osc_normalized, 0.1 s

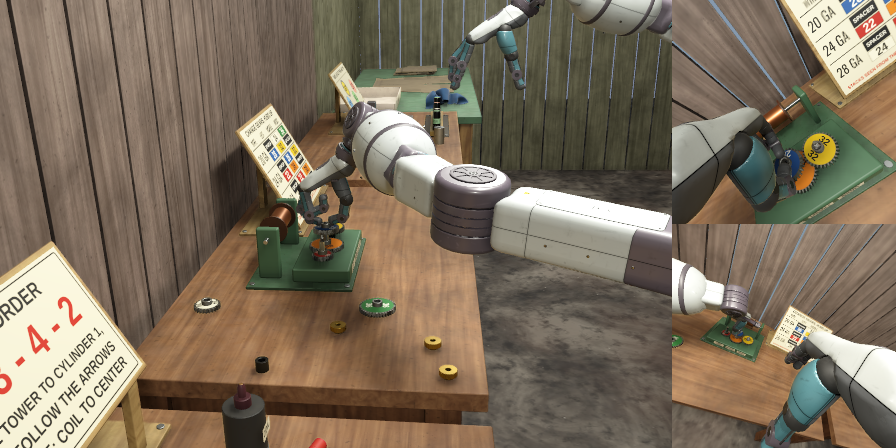R 619 -462 1231, 0 0 -100, 100 0 0, 119, tips 21 -14 152, 30 130 154, 6 130 155. L 935 -231 945, -6 3 -100, -99 -13 6, 3, tips 27 -43 134, 27 -76 135, 9 -56 78. Camera 426 1154 1483, 31 -89 -34, -95 -32 -4

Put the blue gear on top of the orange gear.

[-0.001, 0.000, 0.000, 0.000, 0.000, 0.000, -1.00, 0.000, 0.000, 0.000, 0.000, 0.000, 0.000, 0.000, 0.000, 0.000, 0.001, 0.000, -0.021, 0.000, 0.000, 0.000, 1.00, 0.000, 0.000, 0.000, 0.000, 0.000, 0.000, 0.000, 0.000, 0.000]
